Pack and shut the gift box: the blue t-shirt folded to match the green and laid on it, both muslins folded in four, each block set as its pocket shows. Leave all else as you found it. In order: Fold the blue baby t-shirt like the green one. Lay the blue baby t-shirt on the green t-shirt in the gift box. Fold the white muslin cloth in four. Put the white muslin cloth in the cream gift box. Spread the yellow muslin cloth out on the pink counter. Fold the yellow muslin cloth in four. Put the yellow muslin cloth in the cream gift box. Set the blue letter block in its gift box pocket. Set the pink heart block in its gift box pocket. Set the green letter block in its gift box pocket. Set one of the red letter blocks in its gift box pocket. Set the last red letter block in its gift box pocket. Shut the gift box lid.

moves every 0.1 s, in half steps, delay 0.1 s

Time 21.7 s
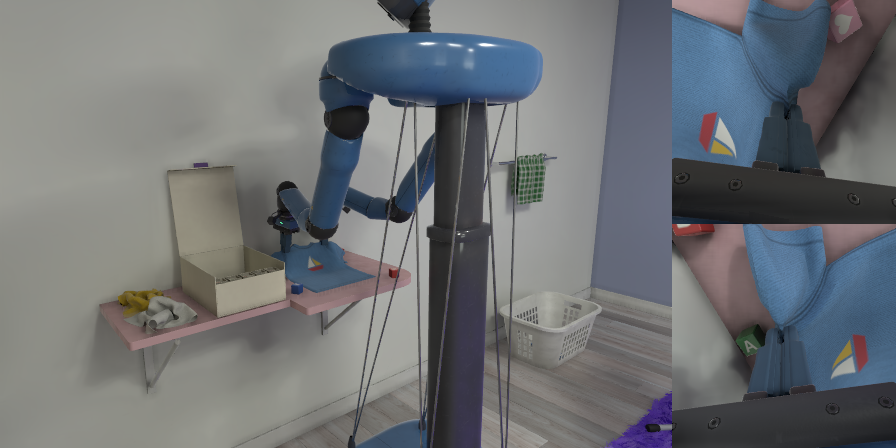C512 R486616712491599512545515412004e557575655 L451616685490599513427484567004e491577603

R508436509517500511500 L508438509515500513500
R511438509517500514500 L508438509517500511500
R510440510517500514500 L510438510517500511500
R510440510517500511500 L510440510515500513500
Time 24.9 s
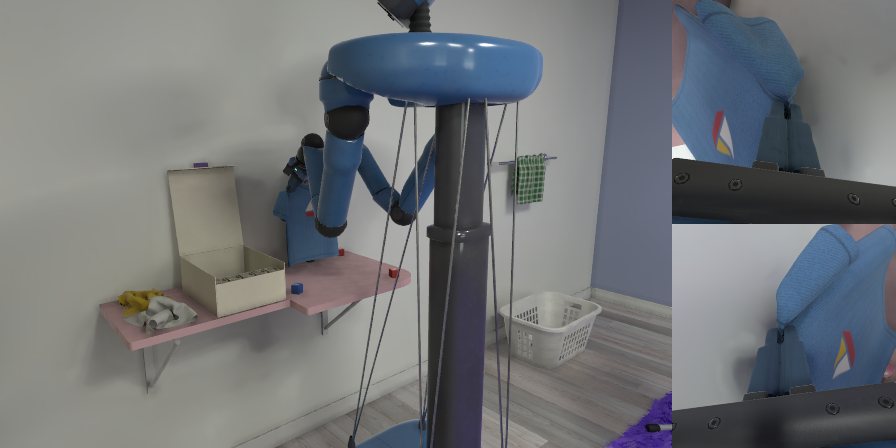C512 R491562722460575553530566431004e560577655 L456562695460575553442434548004e497575608

hold
R504504495 L504504495
R504510493 L505510494
R505516491 L506516492
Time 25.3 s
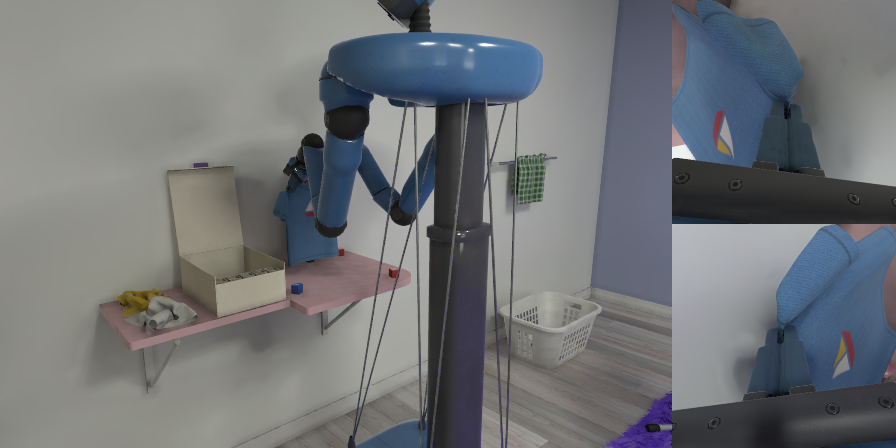C512 R492563722460575553530566431004e560577654 L456563695460575553442434548004e497576607

R508518491 L508520491
R509520489 L507520488
R509522489 L507522488
R510526488 L510524488
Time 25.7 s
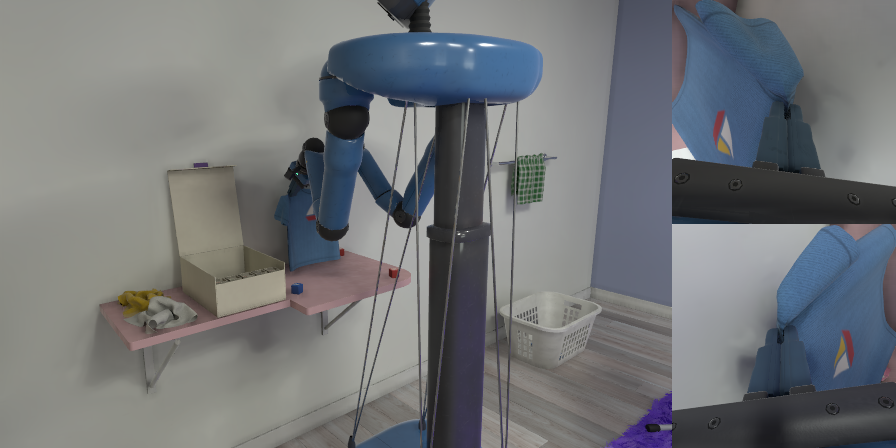C512 R493567720460575553530566431004e564580651 L457567693460575553442434548004e498578603

R511526483 L513524485
R515526479 L514526480
R516528477 L516528477
R519530474 L520532475
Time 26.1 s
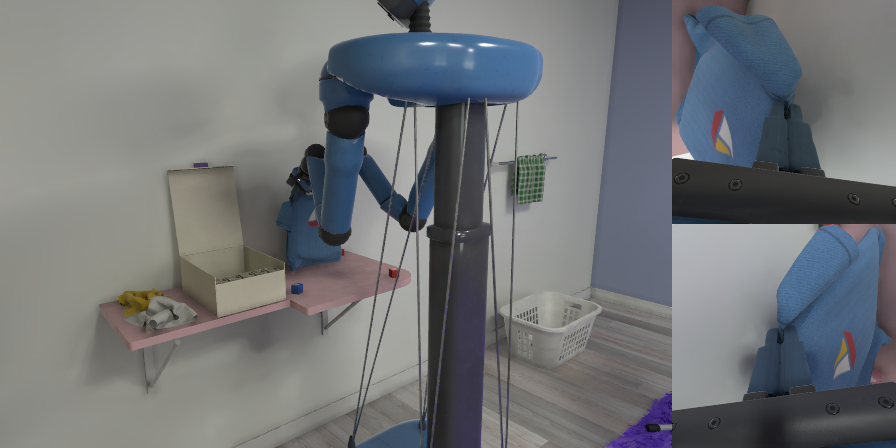C512 R495573717460574553530566431004e569583646 L459573690460575553442434548004e501582597

R522532474 L523532472
R523532472 L521532471
R521534471 L521534471
R520532472 L522532474
